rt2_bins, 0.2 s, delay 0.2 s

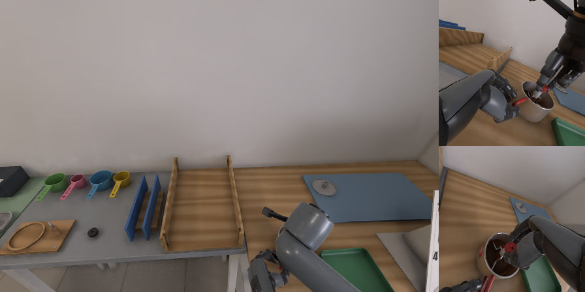R 491 -187 89, 0 0 -100, 85 -53 0, 17, tips 17 30 123, 25 64 124, 6 63 124, -13 41 64. L 420 -132 46, 54 -67 -50, -78 -63 0, 18, tips 17 -29 123, 25 -64 125, 6 -64 124, -13 -40 66. Base. Camera 137 10 648, 81 8 -59, 10 -99 0

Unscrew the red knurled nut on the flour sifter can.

0 127 128 128 127 128 196 249 128 131 126 128 127 128 128 127 128 128 128 127 128 128 128 128 128 128 207 128 128 128 128 128 128 128 128 128 128 128 128 128 128 128
